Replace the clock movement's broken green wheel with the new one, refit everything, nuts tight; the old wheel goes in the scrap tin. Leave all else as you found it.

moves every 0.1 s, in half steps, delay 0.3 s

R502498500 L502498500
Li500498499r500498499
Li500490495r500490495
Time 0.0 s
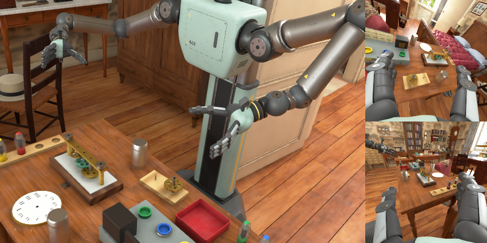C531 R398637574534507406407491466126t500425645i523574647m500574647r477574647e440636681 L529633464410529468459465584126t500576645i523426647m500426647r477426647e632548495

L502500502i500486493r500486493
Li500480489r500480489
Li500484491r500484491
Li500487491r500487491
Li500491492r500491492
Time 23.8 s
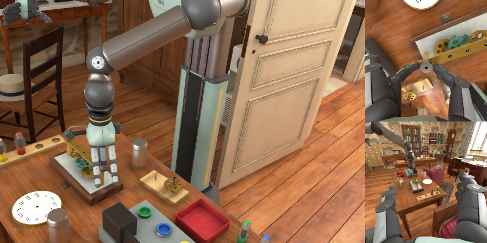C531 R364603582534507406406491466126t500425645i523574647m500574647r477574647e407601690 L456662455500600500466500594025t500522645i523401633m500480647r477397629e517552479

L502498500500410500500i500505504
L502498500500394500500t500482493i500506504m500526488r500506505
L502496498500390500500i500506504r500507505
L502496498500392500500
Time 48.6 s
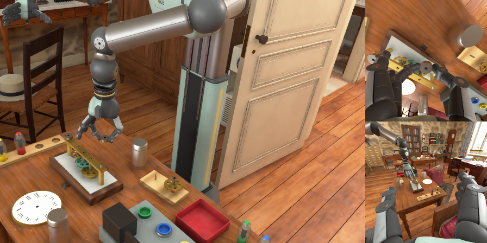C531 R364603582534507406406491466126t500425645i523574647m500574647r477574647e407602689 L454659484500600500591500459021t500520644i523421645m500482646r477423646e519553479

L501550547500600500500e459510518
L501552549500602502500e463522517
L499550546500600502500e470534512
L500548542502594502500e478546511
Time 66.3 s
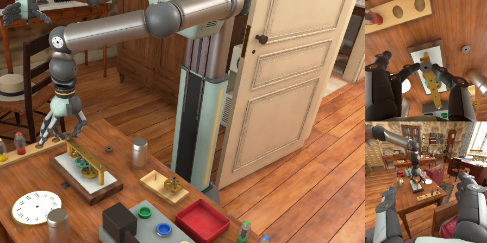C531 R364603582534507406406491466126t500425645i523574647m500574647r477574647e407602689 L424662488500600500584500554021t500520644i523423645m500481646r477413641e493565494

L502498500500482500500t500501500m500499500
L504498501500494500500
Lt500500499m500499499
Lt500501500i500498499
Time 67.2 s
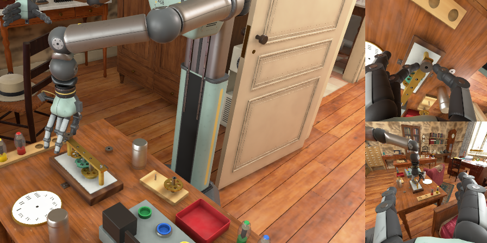C531 R364603582534507406406491466126t500425645i523574647m500574647r477574647e407602689 L424662488500600500536500593027t500523645i523422644m500479646r477412640e494568493

L502498500500546500500i500483490r500489491
L504498501500588500500i500485490r500492494
L504498501500606502500r500495496
L504498501500610502500i500494495r500496497e491474505
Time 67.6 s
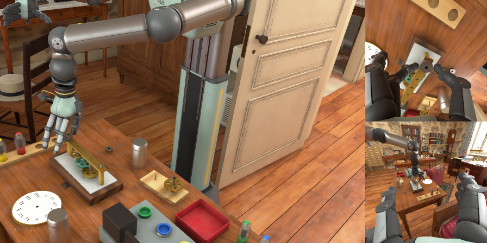C531 R364603582534507406406491466126t500425645i523574647m500574647r477574647e407602689 L424662488500600500538500593031t500525645i523414641m500477646r477409639e494568494

L504498501500612500500r500496497
L504498501500612500500
L504500501500610500500i500497497r500496496
L504498501500610502500e491474509
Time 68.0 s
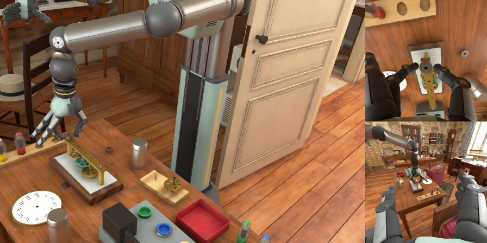C531 R364603582534507406406491466126t500425645i523574647m500574647r477574647e407601689 L424662487500600500594500535031t500525645i523399631m500477646r477403634e493562494

Re496502497 L504498501502612502500r500496496
L504498501500612500500r500498498
L504500501500610500500
L502498500500610502500t500501500e493492509
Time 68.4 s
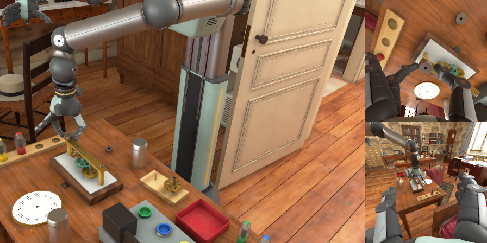C531 R364603582534507406406492466126t500425645i523574647m500574647r477574647e407600689 L424662488500600500593500464031t500525645i523400632m500477646r477402633e492558495

L504500499500610502500r500498498e498504502
L504498499500610502500e500510500
L504498499500608502500e497508504
L502498500500612500500r500496497e491504505
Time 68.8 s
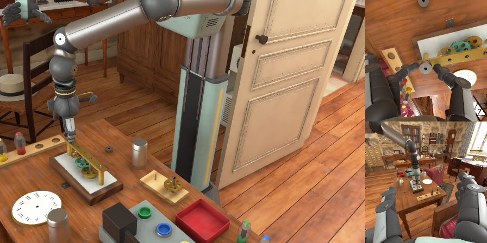C531 R364603582534507406406491466126t500425645i523574647m500574647r477574647e407602690 L424662488500600500526500403031t500525645i523400631m500476646r477403634e491555496

L502496500500612502500e495504505
L504500501500610502500e498506502
L504498499500610502500r500496496e497506504
L502498500500610500500r500496496e491506507
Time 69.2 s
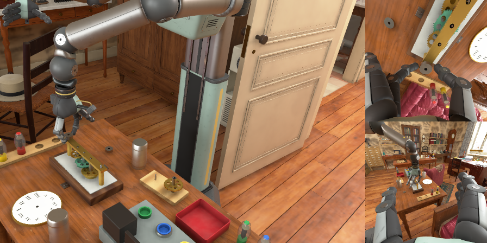C531 R364603582534507406407491466126t500425645i523574647m500574647r477574647e407602690 L424662487500600500447500415031t500526645i523400631m500476646r477404635e491555496

L502498500500610502500e493500507
L502500500500610502500e493500505
L504498501500610502500e495502505
L504498501500610502500e498506502
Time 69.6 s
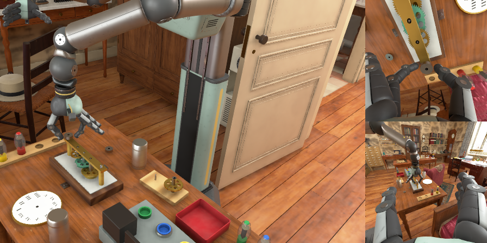C531 R364603582534507406406491466126t500425645i523574647m500574647r477574647e407602690 L424662487500600500404500471031t500526645i523400631m500476646r477401633e491555496

L504498499500610502500e497506504
L504500501500612502500
L502498500500608502500
L504498501500604500500t500499500i500498498m500501500
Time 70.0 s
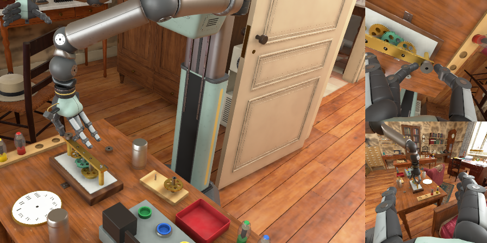C531 R364603582534507406406491466126t500425645i523574647m500574647r477574647e407601690 L424662487500600500414500551031t500526645i523400631m500476646r477402633e491555496

L504498503500568500500t500495500m500504500
L502498500500532502500
Li500497497m500504500
L504498499500500500500t500499500i500497497m500502500
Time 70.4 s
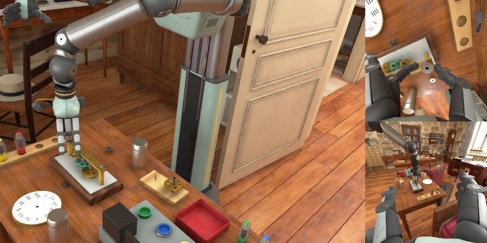C531 R364603582534507406406491466126t500425645i523574647m500574647r477574647e407602690 L424662487500600500478500597031t500526645i523400631m500477646r477402633e489551498

L504498499500492500500t500493497i500499499m500511496r500498498
L504498501500480500500t500486495i500502501m500520492r500501501
L504498501500444500500t500482493i500505504m500524489r500504503
L502498498500410500500i500506504r500505504
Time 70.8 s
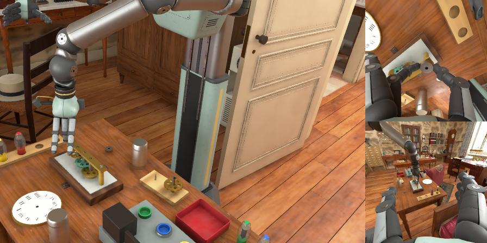C531 R364603582534507406406491466126t500425645i523574647m500574647r477574647e407602690 L424662487500600500492500600025t500523645i523401632m500480646r477402633e489550498

L502496498500392500500t500482493i500504503m500524489r500506504
L502496498500392498500i500502502r500506504
L502496498500392498500
L502496498500390500500i500500499r500506503
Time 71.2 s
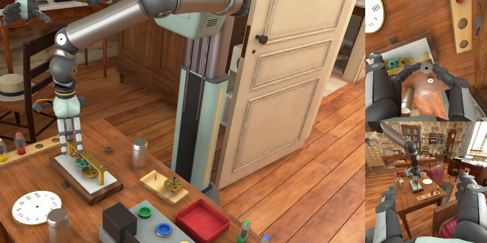C531 R364603582534507406406491466126t500425645i523574647m500574647r477574647e407602690 L424662487500600500454500589021t500521644i523408638m500482645r477405636e490553497

L503496496498390500500i500501500r500506503
L503496496498388500500i500503502r500506503
L503496496500392500500i500507504r500506503
L503496496500392500500r500506503e498520502
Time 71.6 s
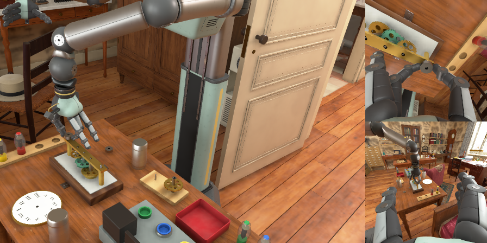C531 R364603582534507406406491466126t500425645i523574647m500574647r477574647e407602690 L424662488500600500404500529021t500521644i523411640m500482645r477412640e492559495

L503496496500390500500i500503502e495508503
L505496497500392500500i500502501m500525489r500503501e493502503
L505498497500390500500e493498505
L505498497500390498500t500484494i500501500
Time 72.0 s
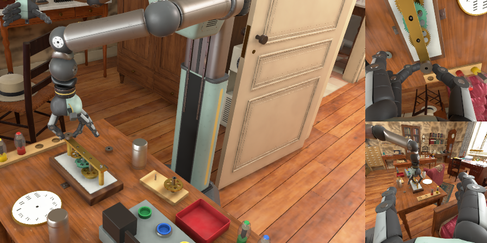C531 R364603582534507406406491466126t500425645i523574647m500574647r477574647e407602690 L424662488500600500419500441021t500520644i523417643m500482646r477420644e493565494

L504496499500390498500e493502507
L504498499500392500500i500501500e496500501
L504496499500392500500i500502501e496502501
L506496499500392498500e495498507
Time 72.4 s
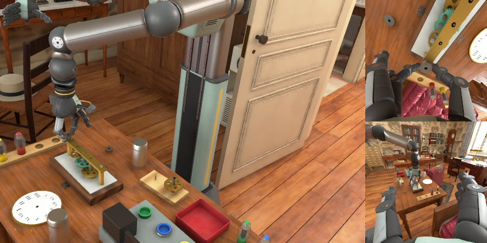C531 R364603582534507406406491466126t500425645i523574647m500574647r477574647e407601690 L424662488500600500478500402021t500520644i523419644m500481646r477422645e493565494

L506498499500392498500i500503501e493500507
L504498501500388500500e495504503
L506498501500388500500e496504501
L506496501500390500500e493498503
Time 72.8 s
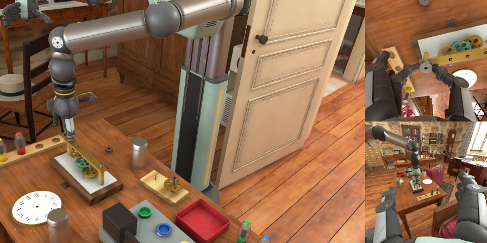C531 R364603582534507406406491466126t500425645i523574647m500574647r477574647e407602689 L424662488500600500555500417021t500520644i523420644m500481646r477422645e493565494

L504498501500392498500e493502509
L504498501500392498500e493504509
L504496503500390500500e495502503
L504498501500388500500e497504504
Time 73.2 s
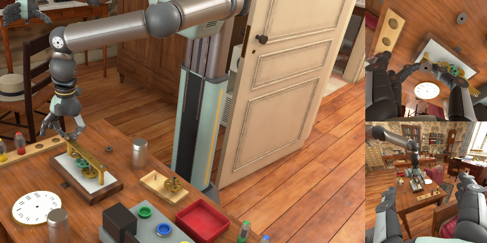C531 R364603582534507406406491466126t500425645i523574647m500574647r477574647e407602690 L424662488500600500599500485021t500520644i523422645m500481646r477422645e493565494

L504498501500388500500
L504496501500398500500t500488496m500520492
L502498500500430500500t500496499m500507498
L502498500500470500500t500500499m500499500
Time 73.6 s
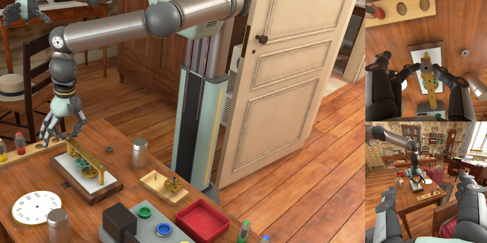C531 R364603582534507406406491466126t500425645i523574647m500574647r477574647e407602690 L424662488500600500579500562021t500520644i523422645m500481646r477422645e493565494

L504498501500490500500t500500499
L504498501t500500499m500499500
Lt500501500m500499500
Lt500502500m500498500
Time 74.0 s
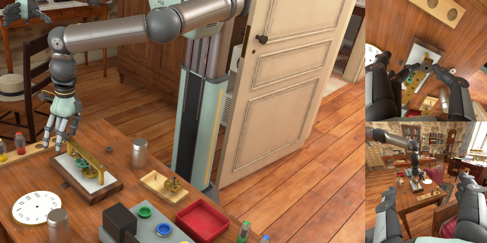C531 R364603582534507406406491466126t500425645i523574647m500574647r477574647e407602690 L424662488500600500537500593024t500522645i523422645m500480646r477422645e494569494

hold
Lt500502500
L504498501500506500500t500501500i500494497m500499500r500494497
L504498501500544500500i500485492m500499500r500487493e489486506
L504498501500586502500t500501500i500483491m500499500r500486492
L502498500500608502500i500484490m500499500r500483490
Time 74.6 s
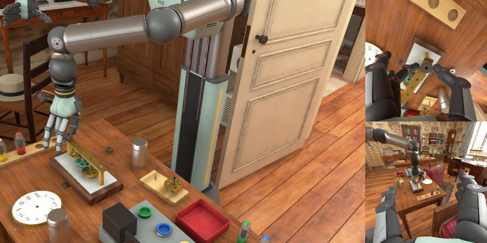C531 R364603582534507406406491466126t500425645i523574647m500574647r477574647e407602690 L424662488500600500537500593028t500524644i523422645m500478646r477422645e494569494

L504500501500612500500i500489491r500487491
L504498501500610500500i500493494r500490493e486474510
L504498503500610500500
L504498501500612502500r500497498
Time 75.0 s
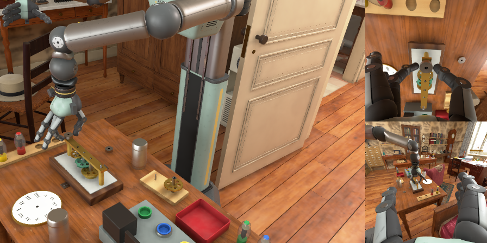C531 R364603582534507406406491466126t500425645i523574647m500574647r477574647e407602690 L424662488500600500579500561030t500525644i523405636m500477646r477408637e493565494

L504498501502610502500i500496496
L504498501502610500500e484470514
L504498501500610500500r500499499e486482512
L504498501500610502500e493494505
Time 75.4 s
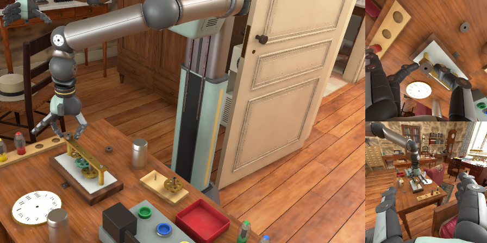C531 R364603582534507406406491466126t500425645i523574647m500574647r477574647e407602690 L424662488500600500596500474031t500525644i523401633m500477646r477398630e492558495

L504498499500608502500e498502502
L504498499500610502500i500496496e495504507
L504500501500610500500e491502505
L500496498500610502500e493502505
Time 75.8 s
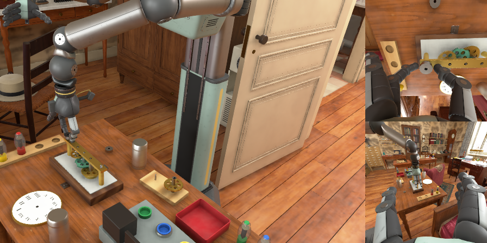C531 R364603582534507406406491466126t500425645i523574647m500574647r477574647e407601689 L424662488500600500555500416031t500525644i523402633m500477646r477399631e491555496

L502500500500610502500i500493494e495508503
L504500501500608502500e495502505
L504498501500610502500i500496496e495502507
L504496501500612502500e497506504
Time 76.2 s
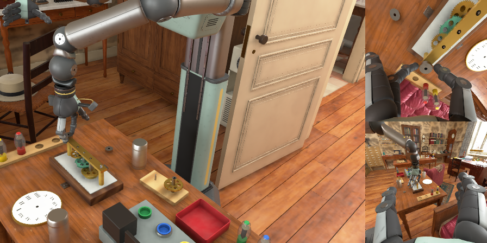C531 R364603582534507406406491466126t500425645i523574647m500574647r477574647e407601689 L424662487500600500475500403031t500525644i523402633m500477646r477399631e491555496

L504498501500610502500e497508504
L502498498500608502500i500496497e495506505
L504498499500612502500i500496496e495502505
L504498501500612502500e495502507
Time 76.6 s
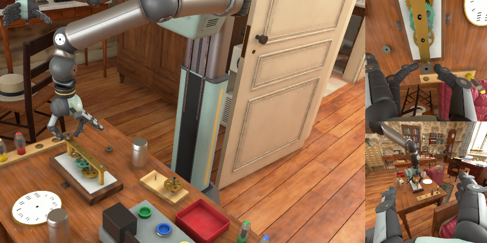C531 R364603582534507406406491466126t500425645i523574647m500574647r477574647e407602690 L424662487500600500412500452031t500525644i523399631m500477646r477399631e491555496

L504498501500612502500i500497497e495504507
L504498501500610502500i500498498e497506504
L502498498500610502500e495504503
L504500501500610500500
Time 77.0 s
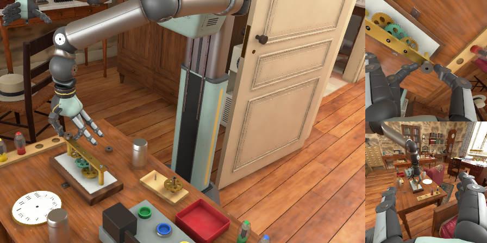C531 R364603582534507406406491466126t500425645i523574647m500574647r477574647e407602690 L424662487500600500409500542031t500525644i523400632m500477646r477399631e491555496

L502496500500602502500t500499500i500496497m500501500
L504498501500570502500t500496500m500505500
L504498501500532500500
Lt500496500
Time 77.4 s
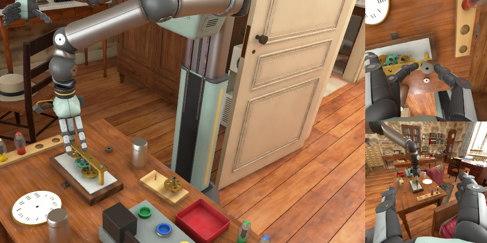C531 R364603582534507406406491466126t500425645i523574647m500574647r477574647e407602690 L424662487500600500459500591031t500525644i523401633m500477646r477399631e490554497

Lt500500501m500501500
L504498501500492500500t500494498i500502502m500510496r500500499
L504498501500480500500t500487495i500506505m500520492r500503502
L504498501500444500500t500482493m500525488r500506505
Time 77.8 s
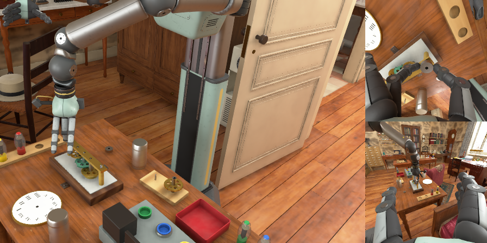C531 R364603582534507406406491466126t500425645i523574647m500574647r477574647e407602690 L424662487500600500491500600025t500523645i523398629m500480647r477399631e489551498

L502498500500410500500i500506505m500524489r500506505
L502498500500396500500t500483493i500506505m500524489r500505503
L502496498500392500500i500506505r500504503
L502496498500392500500t500483494i500507505
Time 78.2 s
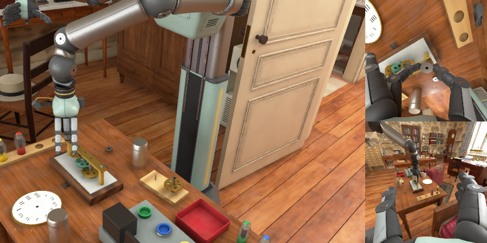C531 R364603582534507406406491466126t500425645i523574647m500574647r477574647e407602690 L424662487500600500462500593021t500522644i523402633m500483645r477406636e490554496

L502498498498392500500r500505503
L500496498498390500500r500502501
L501496496500390500500i500503502
L503498496500392500500m500525489r500502501e498522502
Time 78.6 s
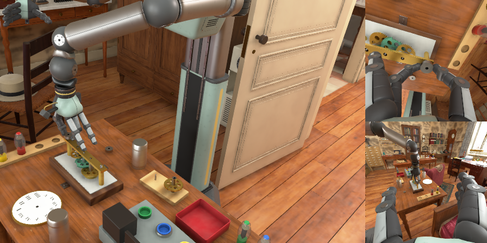C531 R364603582534507406406491466126t500425645i523574647m500574647r477574647e407602690 L424662488500600500411500546021t500522644i523408638m500483645r477409639e492559495

L503496496500390500500r500504502e495508503
L503496496500390500500e495504503
L503498496500390500500r500504502e493498505
L505498497500392500500m500526488r500504502
